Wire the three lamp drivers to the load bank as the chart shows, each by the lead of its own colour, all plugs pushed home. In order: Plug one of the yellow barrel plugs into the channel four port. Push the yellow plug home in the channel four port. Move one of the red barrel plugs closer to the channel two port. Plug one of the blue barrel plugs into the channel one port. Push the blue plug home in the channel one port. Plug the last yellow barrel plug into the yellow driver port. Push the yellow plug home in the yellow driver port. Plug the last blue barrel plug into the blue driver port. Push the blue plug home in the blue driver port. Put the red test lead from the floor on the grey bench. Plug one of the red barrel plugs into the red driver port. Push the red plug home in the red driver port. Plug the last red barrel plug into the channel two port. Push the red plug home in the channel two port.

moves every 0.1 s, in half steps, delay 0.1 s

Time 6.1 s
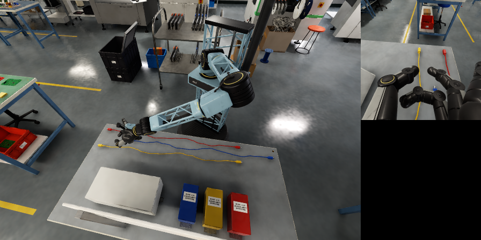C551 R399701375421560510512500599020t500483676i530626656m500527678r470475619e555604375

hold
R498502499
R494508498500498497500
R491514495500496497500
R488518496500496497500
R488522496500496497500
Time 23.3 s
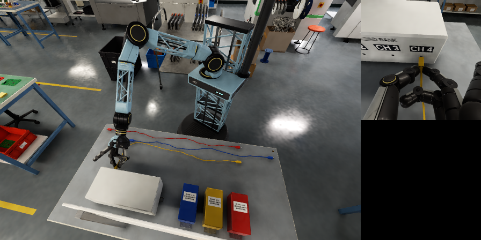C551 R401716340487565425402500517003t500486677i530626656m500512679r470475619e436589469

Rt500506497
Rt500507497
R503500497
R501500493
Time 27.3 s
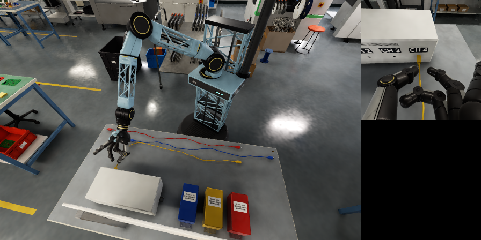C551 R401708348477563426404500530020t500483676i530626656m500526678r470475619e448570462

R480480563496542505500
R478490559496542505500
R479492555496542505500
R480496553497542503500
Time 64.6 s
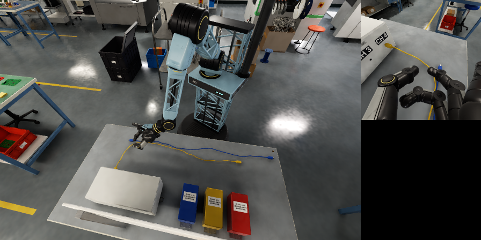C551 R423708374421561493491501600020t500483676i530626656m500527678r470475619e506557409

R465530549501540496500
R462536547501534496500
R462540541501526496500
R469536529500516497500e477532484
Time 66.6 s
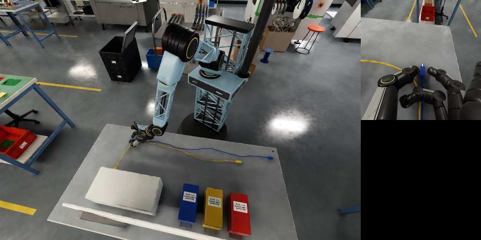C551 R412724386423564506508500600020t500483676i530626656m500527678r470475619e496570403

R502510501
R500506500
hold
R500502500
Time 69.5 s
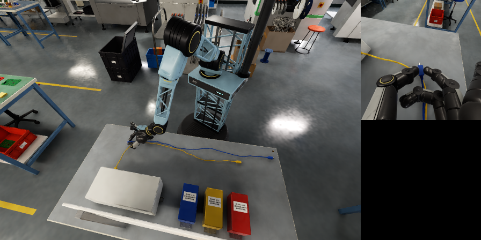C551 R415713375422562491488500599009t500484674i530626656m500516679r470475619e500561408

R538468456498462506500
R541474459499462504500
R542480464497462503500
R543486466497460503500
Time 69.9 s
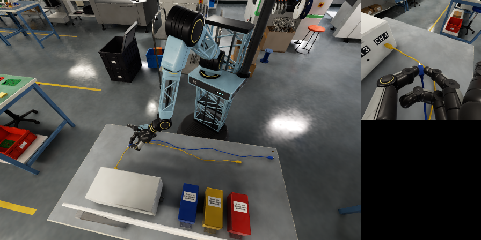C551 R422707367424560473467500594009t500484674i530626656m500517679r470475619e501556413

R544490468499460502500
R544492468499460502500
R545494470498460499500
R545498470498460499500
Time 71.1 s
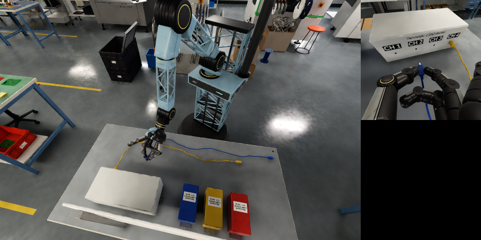C551 R453707345469563428408500539009t500484674i530626656m500517679r470475619e488553425

R547524443505468497500e475522493
R537528445504476495500e480528484
R521526452e488528480
R509522466
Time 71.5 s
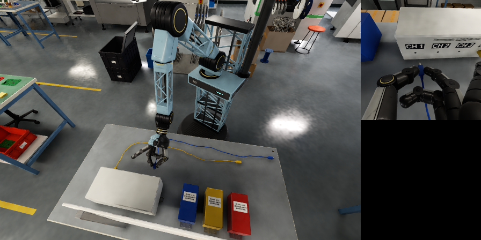C551 R461712335483565426403500523009t500484674i530626656m500517679r470475619e485558422

R504512480500498500500
R500506490
hold
R500502497
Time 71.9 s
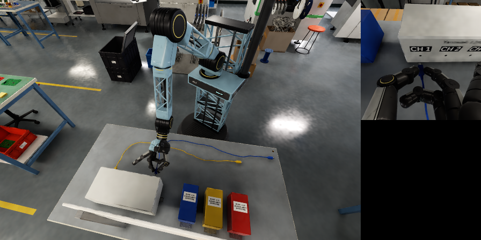C551 R462714332483565426403500522009t500484674i530626656m500517679r470475619e485560420

hold
hold
hold
R499498492500508500500
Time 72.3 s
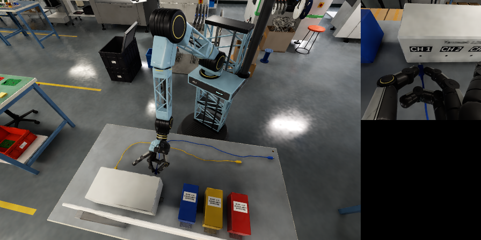C551 R462714332483565426403500522009t500484674i530626656m500517679r470475619e485560420

R500500482500516500500
R500500474500518500500
R502500476500514500500
R497498482
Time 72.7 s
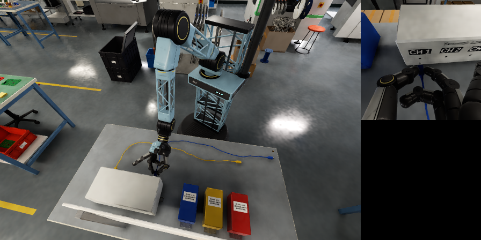C551 R462714328477565428405501531009t500484674i530626656m500517679r470475619e490560415

R499500486502504501500
R498500490
R499500489
R499498489
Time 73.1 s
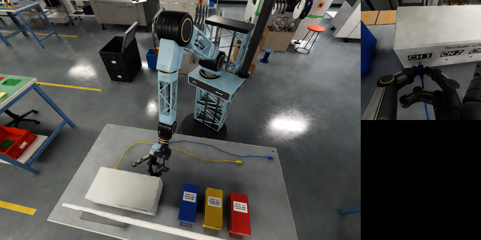C551 R461714326475566429406500533009t500484674i530626656m500517679r470475619e492561414

R499500489
hold
hold
R500500497
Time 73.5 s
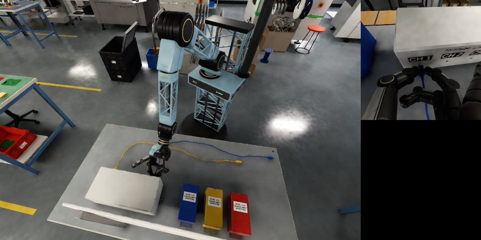C551 R461714325475566429406500534009t500485674i530626656m500517679r470475619e492561414

R500500500
hold
hold
Rt500489500m500506499
Rt500491499m500505499
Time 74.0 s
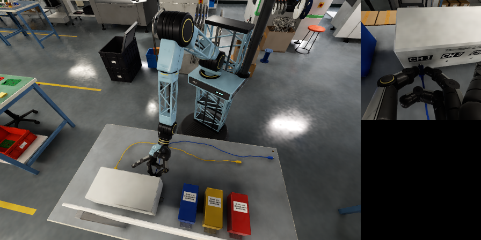C551 R461714325475566429406500534011t500484674i530626656m500518679r470475619e492561414

Rt500492498m500505499
Rt500489500m500507500
Rt500492502m500508500
Rm500507501
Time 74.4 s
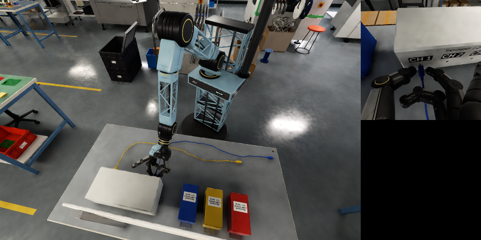C551 R461714324475566429406500533028t500474673i530626656m500525678r470475619e492561414

Rt500498502m500505500
Rm500502500
Rt500500501
hold
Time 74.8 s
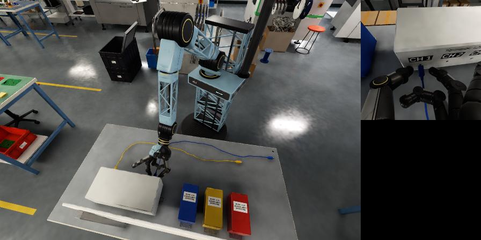C551 R461714325475566429406500533037t500470676i530626656m500530678r470475619e492561414

Rt500499501
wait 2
R501506511500490500500
R502510523500480500500t500499500
R500512531498474499500
R500508526498476499500
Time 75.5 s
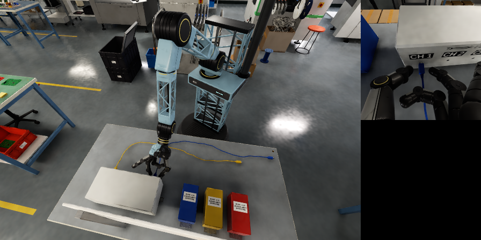C551 R461715327481566427403500526038t500469676i530626656m500530678r470475619e485562418

R500506516498484499500
hold
Rt500501500
R499500502
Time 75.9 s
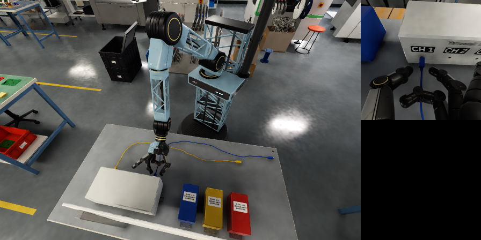C551 R462716330488565425401501517038t500469676i530626656m500530678r470475619e480563421

hold
hold
hold
Rt500511500m500491500
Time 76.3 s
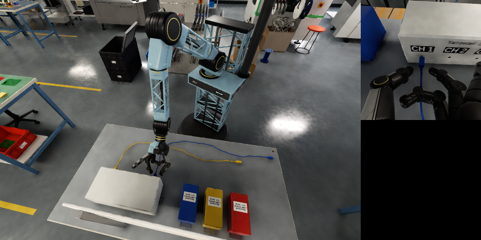C551 R462716330488565425401501517037t500470676i530626656m500530678r470475619e480563422

Rt500513501m500493502
Rt500514500m500493501
Rt500511499m500492500
Rt500507499m500490499
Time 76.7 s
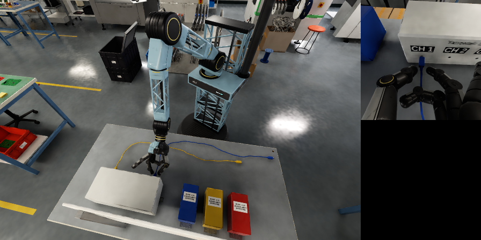C551 R462716330488565425401501517015t500483676i530626656m500521679r470475619e480563422

Rm500490499
Rm500492499
hold
Rt500502500m500493498
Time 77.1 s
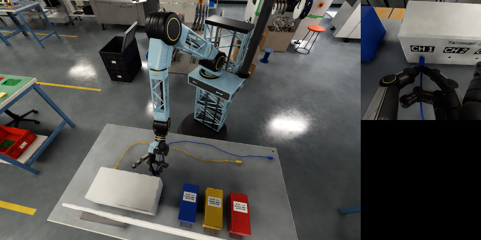C551 R462716330488565425401501517004t500486676i530626656m500513679r470475619e480563422

Rm500491498
Rt500504499m500490496
Rt500505499m500489496
Rt500506498m500489495
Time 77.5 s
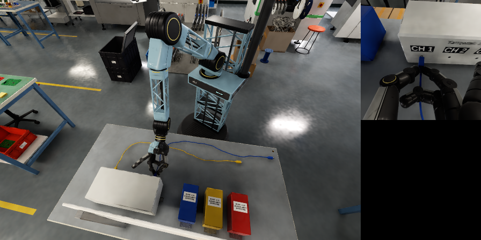C551 R462716330488565425401501517002t500486677i530626656m500511679r470475619e480563422

R500500497t500507498
R498500496
R498500493
R497500487
R498500483
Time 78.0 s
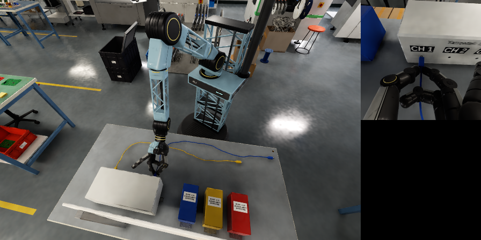C551 R461717330488565425401501517001t500487676i530626656m500512679r470475619e480563422

R496498479t500500499m500498499
R496498476m500497498
R496500479t500501498m500495497
R498500480m500494498
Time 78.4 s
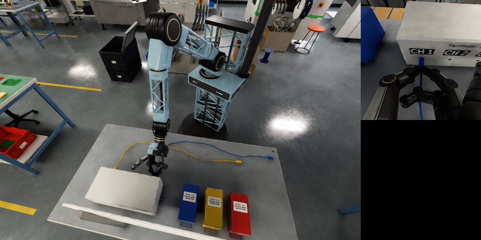C551 R461717328488566425401501517002t500486675i530626656m500512678r470475619e480564421

Rt500503499m500493498
R497498487t500504500m500492499
R500498497e507498495
R500500503e505498497
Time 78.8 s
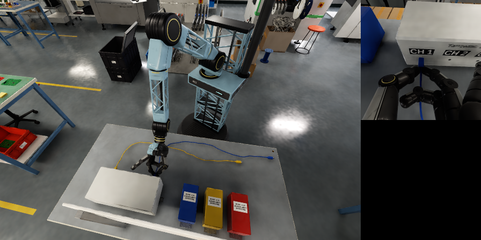C551 R461716328488565425401501517002t500486676i530626656m500511678r470475619e480563421

R502500504
R499500504t500503499m500498499
R500500503t500505498
Rt500506498m500496497
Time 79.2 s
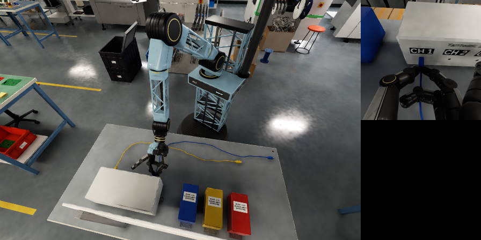C551 R461716329488565425401501517003t500486676i530626656m500513679r470475619e480563421

Rt500507498m500494497
Rm500492496
R497500503t500500499m500507499
Rt500496498
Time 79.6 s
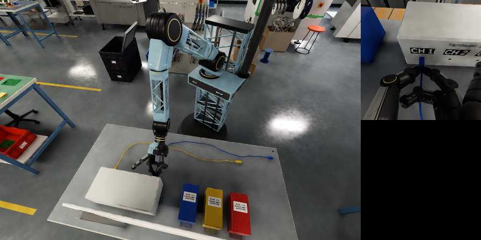C551 R461716329488565425401501517005t500487676i530626656m500515678r470475619e480563421

R499500502t500492498m500507499
Rt500490498m500510500
Rt500495500m500507501
Rt500500501
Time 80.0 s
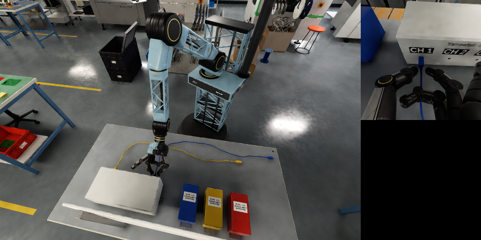C551 R461716329488565425401501517022t500479674i530626656m500524678r470475619e480563421

Rt500504502
Rm500501500
hold
hold
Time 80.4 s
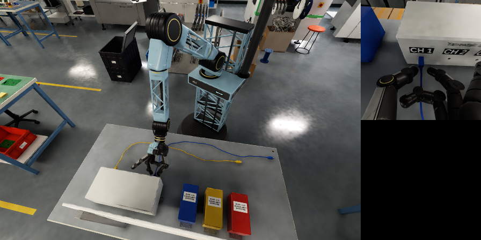C551 R461716329488565425401501517020t500483676i530626656m500526678r470475619e480563421

hold
R506488505
R514476514
R534462522500494500500
R554460529500486500500
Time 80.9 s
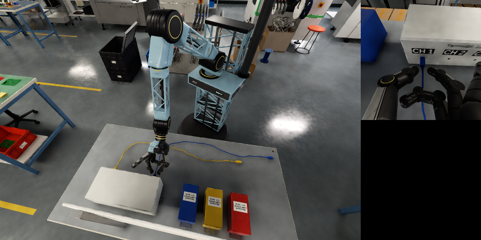C551 R464712331489565425401501516020t500483676i530626656m500526678r470475619e482559423

R577460529497476500500
R597468530494468501500
R604478528494460501500e493482528
R602486524496458499500e485492524
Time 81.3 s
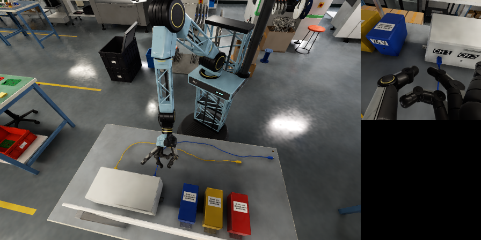C551 R481706337503563422400500496020t500483676i530626656m500526678r470475619e483553430

R597490520495456496500e478502521
R593496519495456496500e472510519
R587498517495456496500
R585500513495456496500
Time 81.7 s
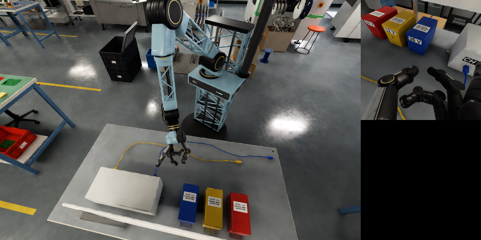C551 R503704342528560425406500465020t500483676i530626656m500526678r470475619e480553433

R584500511497456497500
R581502512497456497500
R581504512500456497500
R582506510500456497500
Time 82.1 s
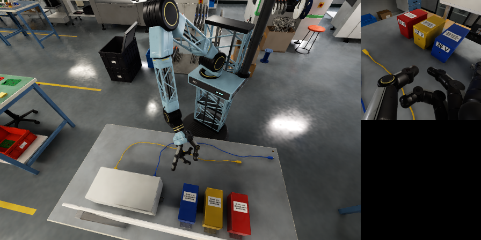C551 R517704344547559434418500442020t500483676i530626656m500526678r470475619e476556433

R583506508501456498500
R583506508500456500500
R583506508502458501500
R586508508502458501500
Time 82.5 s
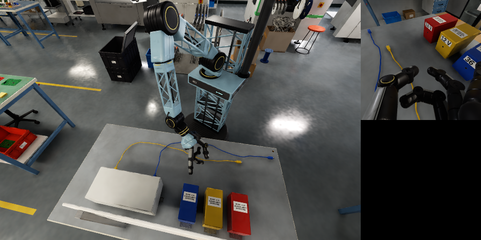C551 R534706347563559450439500421020t500483676i530626656m500526678r470475619e479558427

R590508506503458503500
R593512509503458503500
R599514508502458504500
R605518510503458505500
